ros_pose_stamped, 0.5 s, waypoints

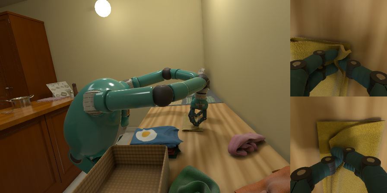R 568 -13 809, -18 1 -98, -98 0 18, 0, tips 0 -1 143, 12 -4 144, -12 13 146. L 584 155 805, -18 0 -98, 98 -1 -18, 0, tips 0 8 144, 12 -9 146, -12 -7 144. Base. Camera 512 -887 1156, -24 95 -18, 97 22 -12
right_pose: {position: {x: 0.5679, y: -0.0131, z: 0.8093}, orientation: {x: 0.703, y: -0.705, z: -0.066, w: 0.060}}
right_gripper: {position: 0.0000}
right_thumb: {thumb_x: 0.0000, thumb_y: -0.0011, thumb_z: 0.1434}
right_index: {index_x: 0.0115, index_y: -0.0038, index_z: 0.1442}
right_middle: {middle_x: -0.0115, middle_y: 0.0129, middle_z: 0.1460}
left_pose: {position: {x: 0.5837, y: 0.1554, z: 0.8048}, orientation: {x: -0.707, y: -0.701, z: 0.064, w: 0.065}}
left_gripper: {position: 0.0000}
left_thumb: {thumb_x: 0.0000, thumb_y: 0.0076, thumb_z: 0.1442}
left_index: {index_x: 0.0115, index_y: -0.0088, index_z: 0.1458}
left_middle: {middle_x: -0.0115, middle_y: -0.0070, middle_z: 0.1443}
base: {forward: 0.0000, left: 0.0000, turn_left: 0.000}

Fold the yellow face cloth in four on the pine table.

right_pose: {position: {x: 0.5741, y: -0.0161, z: 0.8084}, orientation: {x: 0.703, y: -0.706, z: -0.063, w: 0.060}}
right_gripper: {position: 0.0260}
right_thumb: {thumb_x: 0.0000, thumb_y: -0.0254, thumb_z: 0.1454}
right_index: {index_x: 0.0115, index_y: 0.0199, index_z: 0.1463}
right_middle: {middle_x: -0.0115, middle_y: 0.0245, middle_z: 0.1464}
left_pose: {position: {x: 0.5882, y: 0.1572, z: 0.8047}, orientation: {x: -0.706, y: -0.702, z: 0.063, w: 0.066}}
left_gripper: {position: 0.0280}
left_thumb: {thumb_x: 0.0000, thumb_y: 0.0254, thumb_z: 0.1455}
left_index: {index_x: 0.0115, index_y: -0.0245, index_z: 0.1470}
left_middle: {middle_x: -0.0115, middle_y: -0.0245, middle_z: 0.1467}
base: {forward: 0.0000, left: -0.0002, turn_left: 0.000}
